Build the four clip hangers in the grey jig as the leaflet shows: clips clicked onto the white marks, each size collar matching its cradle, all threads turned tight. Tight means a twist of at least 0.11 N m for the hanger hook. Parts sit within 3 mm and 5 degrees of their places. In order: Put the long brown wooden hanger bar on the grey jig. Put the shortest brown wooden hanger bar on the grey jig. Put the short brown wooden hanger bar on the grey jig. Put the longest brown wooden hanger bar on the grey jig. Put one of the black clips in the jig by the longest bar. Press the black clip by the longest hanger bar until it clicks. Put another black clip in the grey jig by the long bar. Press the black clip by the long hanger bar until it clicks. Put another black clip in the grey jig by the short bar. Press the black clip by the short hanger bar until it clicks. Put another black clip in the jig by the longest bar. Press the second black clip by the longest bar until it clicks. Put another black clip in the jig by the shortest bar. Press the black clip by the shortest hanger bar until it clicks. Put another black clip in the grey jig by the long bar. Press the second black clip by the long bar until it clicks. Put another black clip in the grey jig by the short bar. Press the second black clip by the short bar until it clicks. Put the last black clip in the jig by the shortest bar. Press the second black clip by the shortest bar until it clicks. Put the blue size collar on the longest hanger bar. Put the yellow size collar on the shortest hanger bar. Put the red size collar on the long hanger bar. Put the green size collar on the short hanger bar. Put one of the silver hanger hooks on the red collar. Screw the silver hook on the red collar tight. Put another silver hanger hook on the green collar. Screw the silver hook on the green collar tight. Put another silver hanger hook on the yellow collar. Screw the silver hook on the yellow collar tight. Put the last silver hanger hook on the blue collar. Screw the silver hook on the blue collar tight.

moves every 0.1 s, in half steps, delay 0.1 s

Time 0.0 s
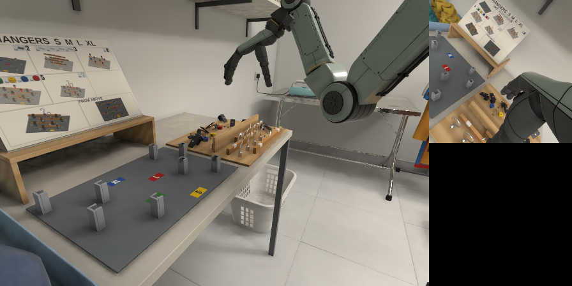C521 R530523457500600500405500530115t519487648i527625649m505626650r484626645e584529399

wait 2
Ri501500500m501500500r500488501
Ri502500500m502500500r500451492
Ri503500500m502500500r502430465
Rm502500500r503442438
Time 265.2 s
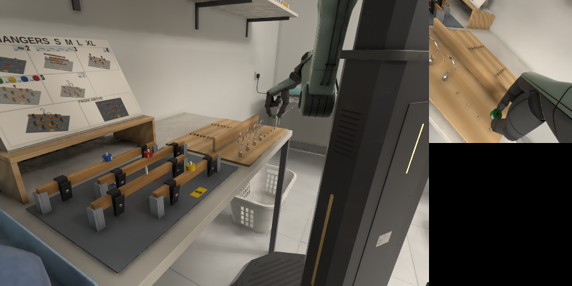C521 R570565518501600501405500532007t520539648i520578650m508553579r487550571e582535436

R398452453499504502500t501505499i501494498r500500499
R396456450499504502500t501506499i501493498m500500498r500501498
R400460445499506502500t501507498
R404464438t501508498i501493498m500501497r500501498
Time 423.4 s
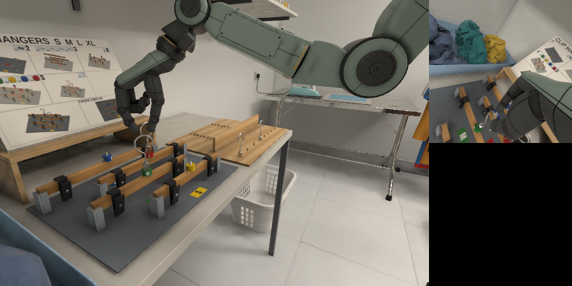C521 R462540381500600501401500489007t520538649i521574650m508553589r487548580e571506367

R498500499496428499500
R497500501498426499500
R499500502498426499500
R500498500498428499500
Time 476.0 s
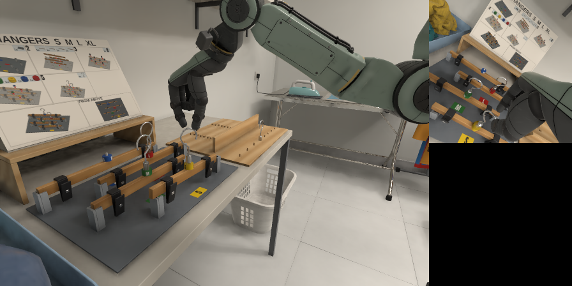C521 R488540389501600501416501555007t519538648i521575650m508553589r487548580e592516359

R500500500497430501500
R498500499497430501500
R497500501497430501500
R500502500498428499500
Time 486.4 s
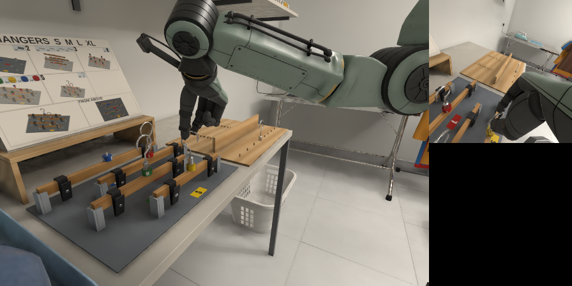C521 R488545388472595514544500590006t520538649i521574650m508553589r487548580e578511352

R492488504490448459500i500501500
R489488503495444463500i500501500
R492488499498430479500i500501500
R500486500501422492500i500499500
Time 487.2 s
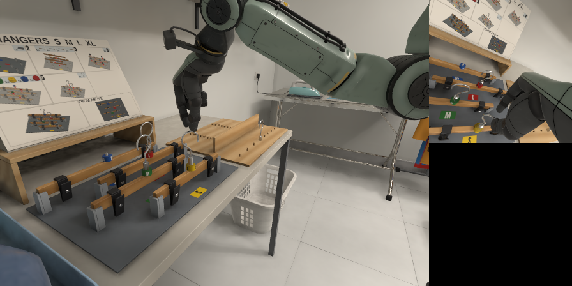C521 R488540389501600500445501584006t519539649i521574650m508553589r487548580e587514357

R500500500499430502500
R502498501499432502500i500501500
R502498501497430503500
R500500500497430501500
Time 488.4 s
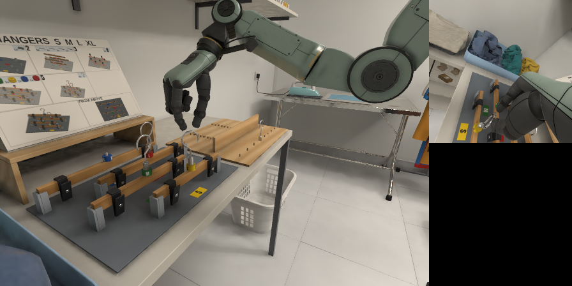C521 R488540389500600501424500435006t519539649i521574650m508553589r487548580e580509374

R503506499503422509500
R508516496509436526500
R508522496505468516500
R500518500497506489500
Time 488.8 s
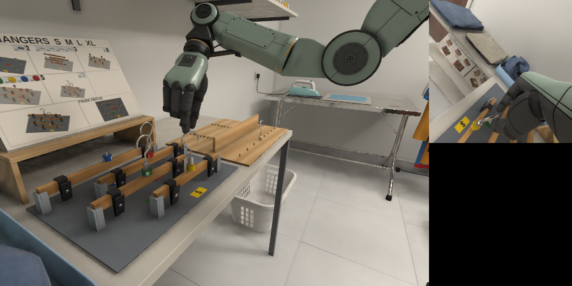C521 R487542389489599503473500404006t519539649i521574650m508553589r487548580e571504379

R495512503492542479500
R493508502493570483500
R500504500497584491500
R503498499499588497500
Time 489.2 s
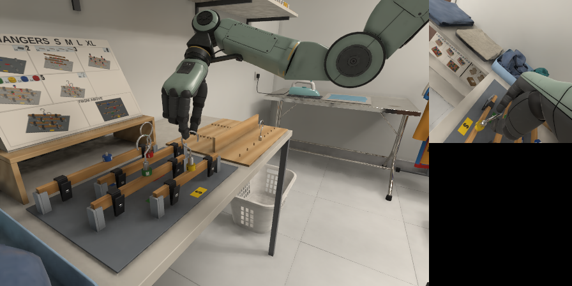C521 R487545389500600500449500414006t519538649i521575650m508553589r487548580e573505378

R504498499499584502500
R502500501501582503500t501500500i500499500
R500502500502578501500
R499502497502574501500
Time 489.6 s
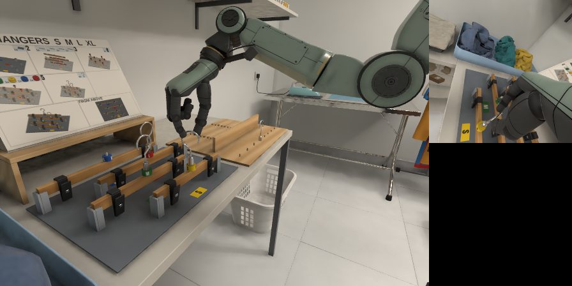C521 R488545389501600499408501462007t519538649i521575650m508553589r487548580e587513370

R501500498502572501500
R503500499501570503500i499500500
R502500501502568501500
R500500500502566501500
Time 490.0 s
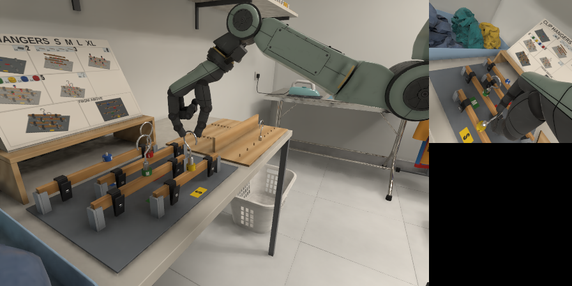C521 R488545389501600499401501515007t519538649i521574650m508553589r487548580e594517362

R500500500502566501500t501500499
R500500500502568501500
R501500498503570499500
R501500498503572499500
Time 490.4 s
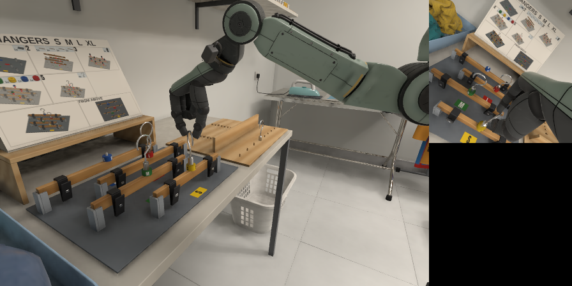C521 R488545389500600499421501561007t519538648i521575650m508553589r487548580e594517358

R498500499502576501500t501501500
R498500499500580500500
R501500498500582500500
R503498499501580504500
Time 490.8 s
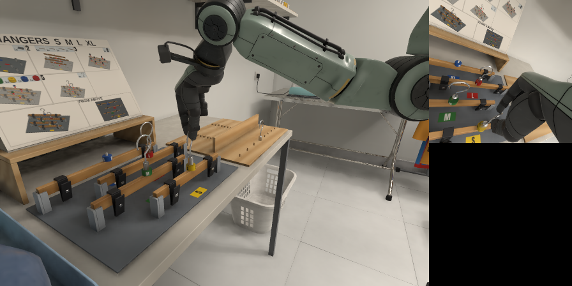C521 R488546389499600499467501594007t519538648i521575650m508553589r487548580e584514356

R505498497502570521500t501501501
R509500497506558540500i500499499
R511502497510556541500
R508502494509562530500
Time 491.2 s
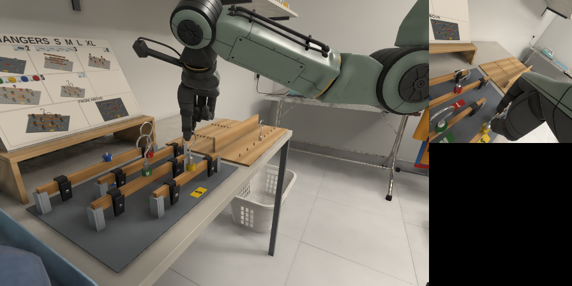C521 R488546389483598504520499598006t520538649i521574650m508553589r487548580e579512354

R502502494507550519500
R497502497504524508500
hold
R502498501i499500501
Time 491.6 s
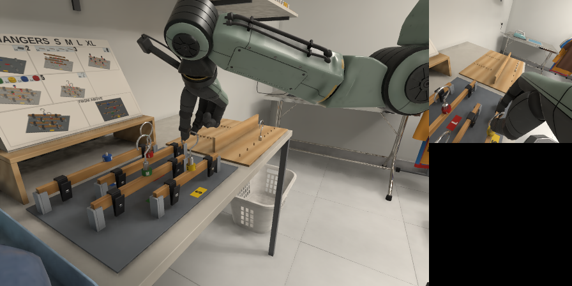C521 R488546388470594517551500586006t520538649i521574650m508553589r487548580e577511352

hold
Rt500500499
R497500501501496498500
R499494504497474491500i500500499
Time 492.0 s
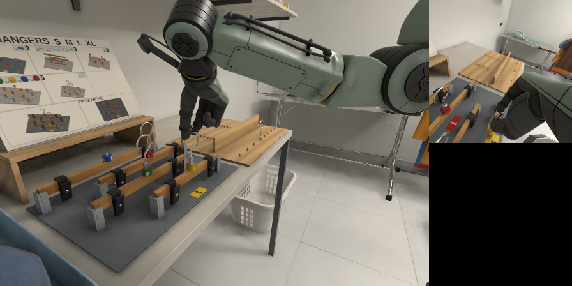C521 R488546388471594517551500586006t520538649i521574651m508553589r487548580e577511352

R498488506492448481500
R496486505491442470500
R492488506492446460500
R491490503496444461500
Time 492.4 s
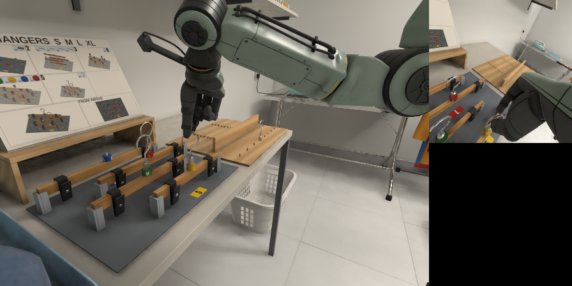C521 R488544388481598505522499597006t520539648i521574650m508553589r487548580e579511353

R494488500499432477500
R498486499501422492500
R504488499501422498500
R504490501499424502500
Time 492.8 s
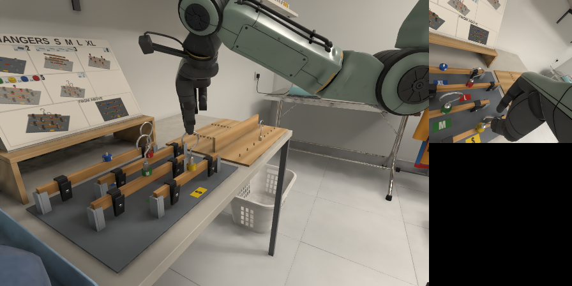C521 R487542389501600500472500596006t520539648i521574650m508553589r487548580e581512355

R499496502499424502500
R497500501499426502500
R500500500499430502500
R503500499497432501500
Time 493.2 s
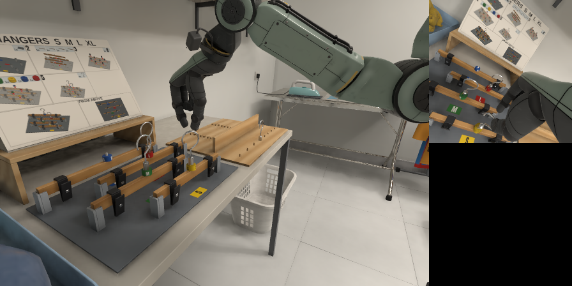C521 R487540389501600501424500565006t520538648i521574650m508553589r487548580e591516358

R502500501497430501500
R500500500497430501500
R498500499497430501500
R498500499497430501500
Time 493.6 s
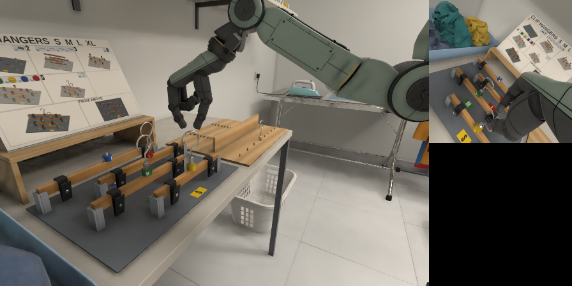C521 R488540389501600501401501517006t520538648i521574650m508553589r487548580e593516362

R500500500498428499500
R502500501498424499500
R502500501498420499500
R500500500498418499500
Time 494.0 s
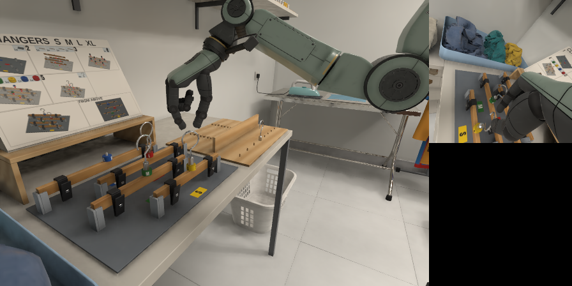C521 R488540389500600501407501462006t520538648i521574650m508553589r487548580e586513370

R498500499499414497500
R500500500499412497500
R503506499501420509500
R507516498509434526500
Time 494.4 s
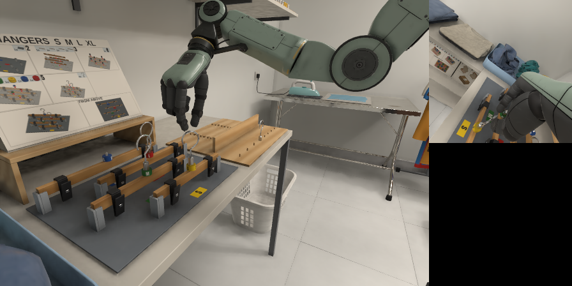C521 R487540389500600501442501418006t520538648i521574650m508553589r487548580e572504378

R507522498
R501518498497508489500
R496512501491544476500
R493508502493572483500
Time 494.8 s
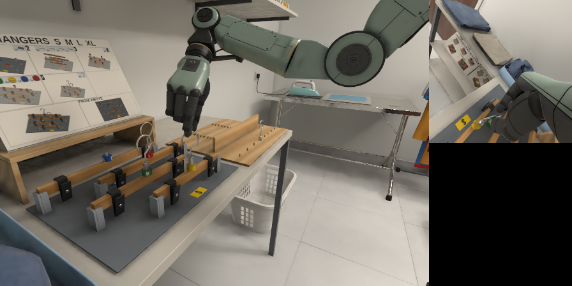C521 R488544388492600503472500404006t520538648i521574650m508553589r487548580e571503379

R499506502496584492500
R503498499498586499500
R505498497500584500500t500500501
R503500499502580501500i500500501
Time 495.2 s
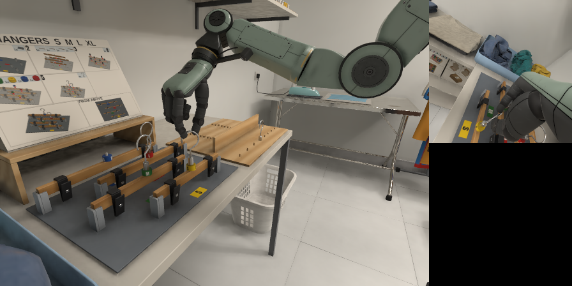C521 R487545389501600500424501435006t520538648i521574650m508553589r487548580e580510374

R499502502501578503500
R500502500501576503500
R501500498502572501500
R501500498502568501500
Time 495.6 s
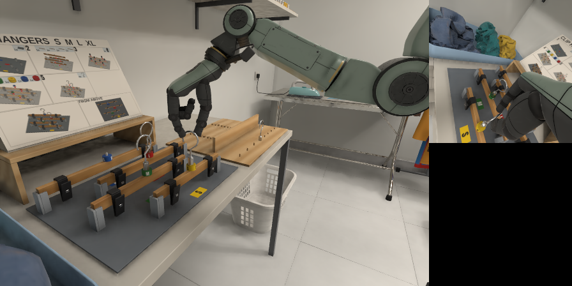C521 R488545389501600499401501489007t519538649i521574651m508553589r487548580e592515365

R501500498502566501500
R500500500502568501500t501501499
R500502500502568501500i500500499
R501500498502568501500
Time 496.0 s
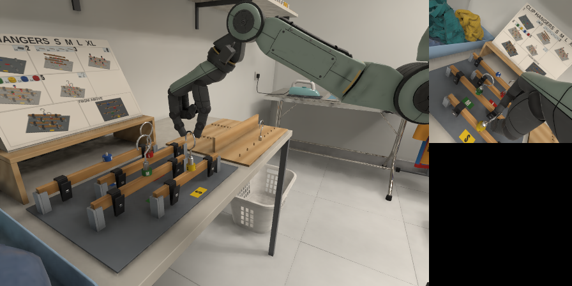C521 R488545389501600499408501540007t519538649i521575651m508553589r487548580e595517360

R501500498502570501500
R500500500503572499500
R500500500503576499500
R500500500502580501500
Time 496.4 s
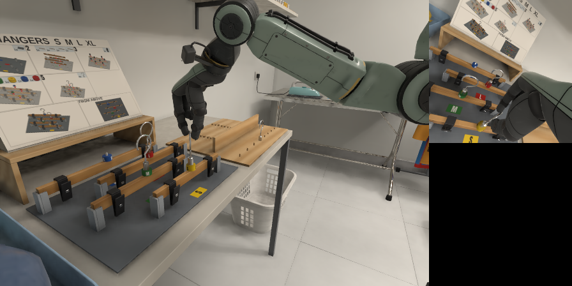C521 R488546389500600500441500581007t519538648i521574650m508553589r487548580e590516357

R501498498500582500500i499500500
R501498498501580504500
R504500499503570524500
R509500497506558542500
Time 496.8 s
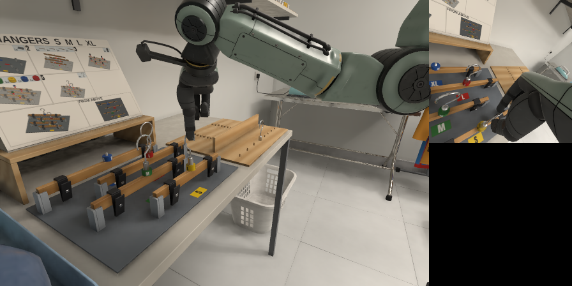C521 R488546389498600500497500600007t519538648i521575650m508553589r487548580e577511355

R512502495508556540500
R508500494509562530500
R501502496507550517500
R497502497504524508500i500499500
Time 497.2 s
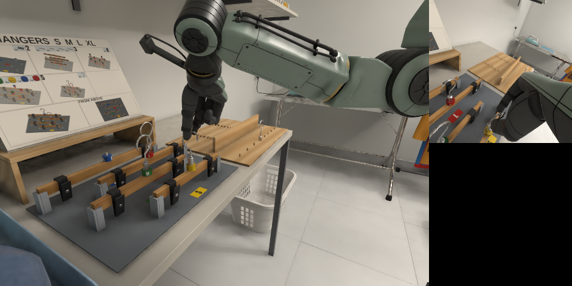C521 R489546388472595513542500591007t519538648i521575650m508553589r487548580e579511352

Rt501501501
hold
hold
hold
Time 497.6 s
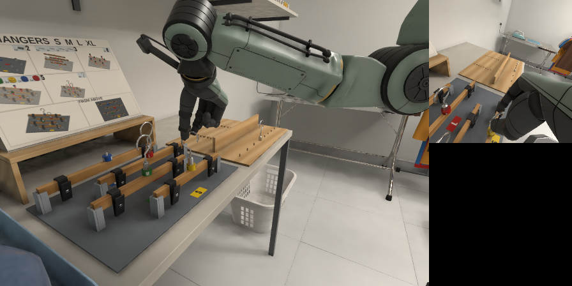C521 R488546388470594518552500586006t520538649i521574650m508553589r487548580e577511352

R497496503495472488500
R496490507492446479500
R496486507489442469500t500500499
R492486504490446459500
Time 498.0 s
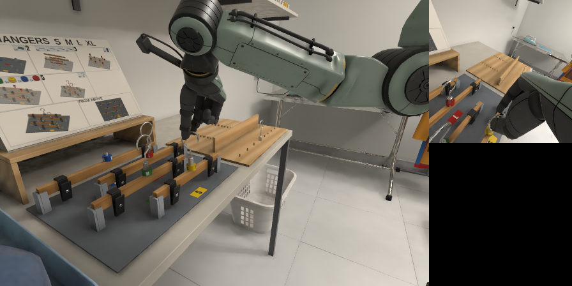C521 R488545388476597509533499594006t520539649i521574650m508553589r487548580e579512353

R491488503495442463500
R494490500499430477500
R498488499501424492500
R504488499501422498500
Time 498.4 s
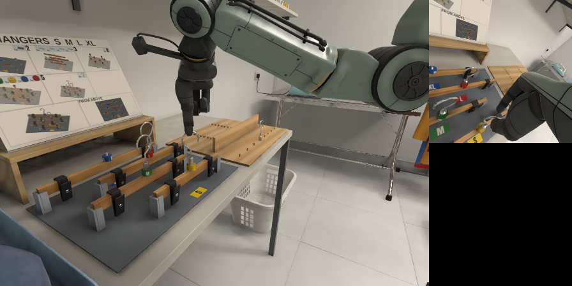C521 R487543389500600499487501599006t520539648i521574650m508553589r487548580e578511355

R504490501499422502500
R500496500499424502500
R497500501499428502500
R498500499499430502500
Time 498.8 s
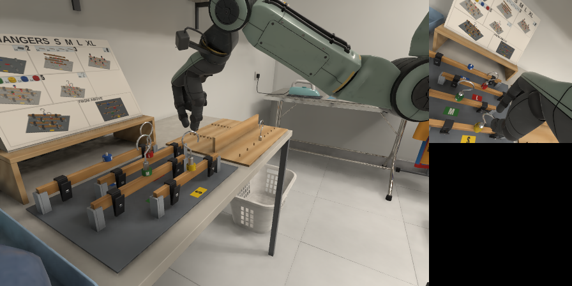C521 R488540389502600500434501575006t520539648i521574650m508553589r487548580e589515357

R502500501497430501500
R502500501497430501500
R500500500497430503500
R500500500497432501500
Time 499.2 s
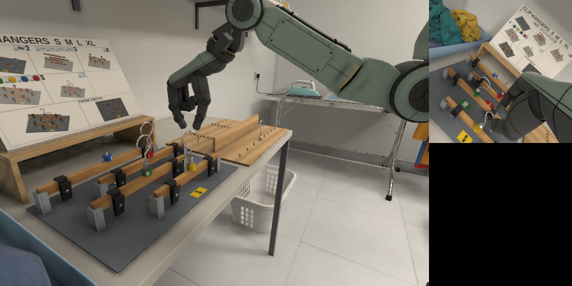C521 R488540389502600501405501530006t520539648i521574650m508553589r487548580e593516361

R500500500497430501500
R500500500498426499500
R500500500498424499500
R500500500498422499500
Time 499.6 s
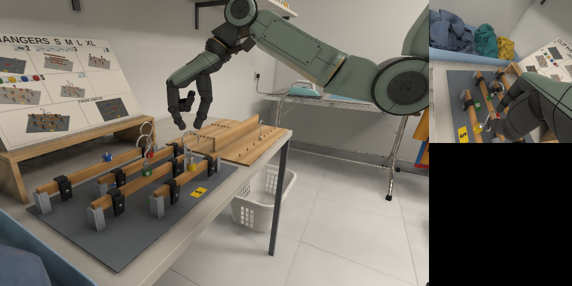C521 R488540389501600501403501476006t520539648i521574650m508553589r487548580e588514368

R500500500496418499500
R500500500496414499500
R500500500498412499500
R503506499503420509500
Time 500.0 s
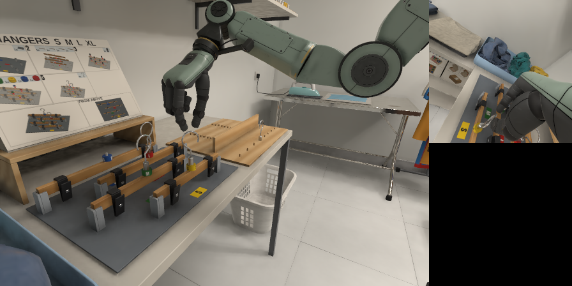C521 R488541389500600501436500423006t520539648i521574650m508553589r487548580e576507377

R508516496509436526500
R508522496505468516500
R501518498497508489500
R493512502493544477500
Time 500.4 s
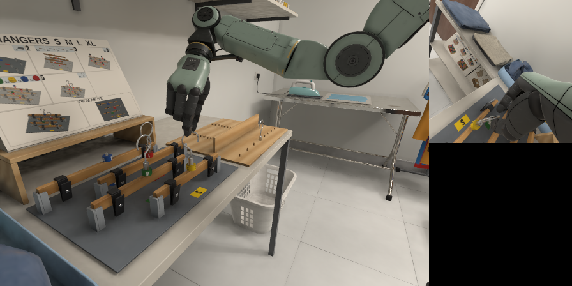C521 R488543388488599503476499403006t520539648i521574650m508553589r487548580e572504379

R493508502495570484500
R499504502496582492500
R504498499498586499500
R504500499500586500500
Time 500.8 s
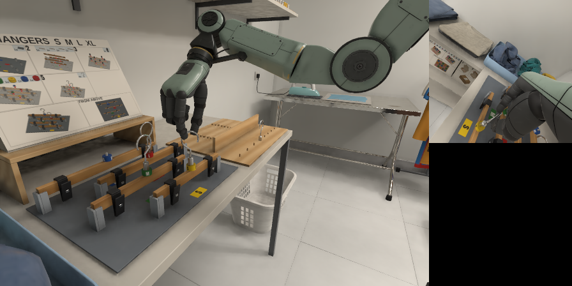C521 R487546389501600500436501424006t520538648i521574650m508553589r487548580e577507376

R501500498502582501500i500501500
R498500499502578501500
R500500500502574501500
R502500501502572501500
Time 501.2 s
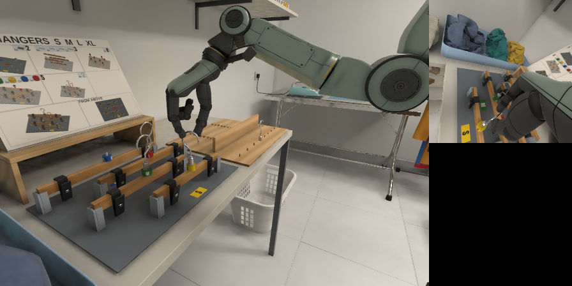C521 R487546389502600499403501476007t519538648i521575650m508553589r487548580e589514367

R503500499501568503500i500499500
R501500498502566501500
R500500500502568501500
R500502500502568501500
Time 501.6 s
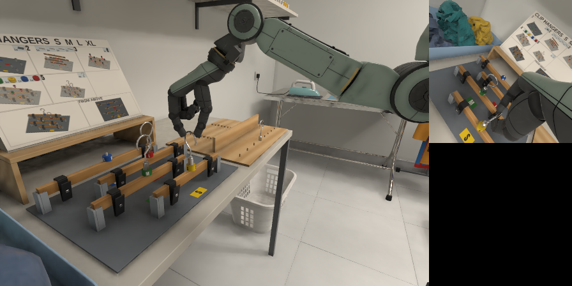C521 R488545389501600499404501527007t519538648i521575650m508553589r487548580e595517361

R500500500502568501500
R500500500503570499500t500500501
R501500498503572499500
R501500498503576499500i499500500
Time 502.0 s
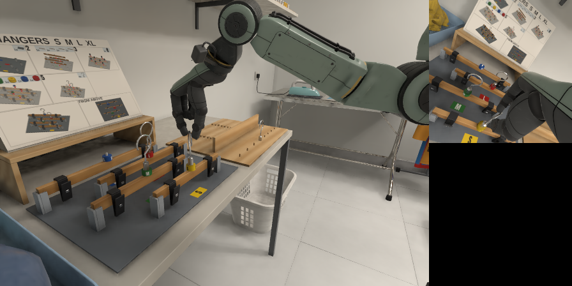C521 R488546389500600499430501572007t519538649i521574650m508553589r487548580e592516358

R500500500503578499500
R500500500502582501500
R501500498501582504500t501501499
R505498497501570523500
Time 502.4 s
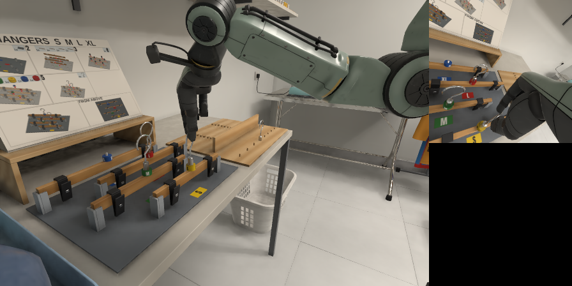C521 R488546389499600500482500598007t519538649i521575650m508553589r487548580e581512355

R509500497506558542500
R512502495510558541500i500499500
R508500494509562530500
R501500496507550517500
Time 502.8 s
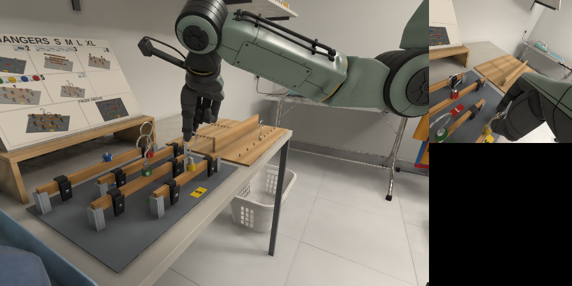C521 R488546388476597508531500595007t519538649i521575650m508553589r487548580e580512353

R496502499505524506500
hold
hold
R504498501500500500500
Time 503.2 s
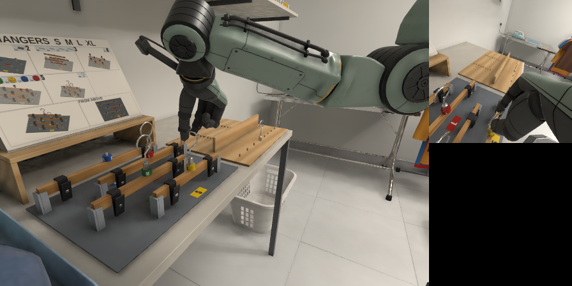C521 R488546388471594518552500586007t519538649i521574650m508553589r487548580e577510352

R501496503497486495500
R499490504494458487500
R499486504490442478500
R496486505491444463500
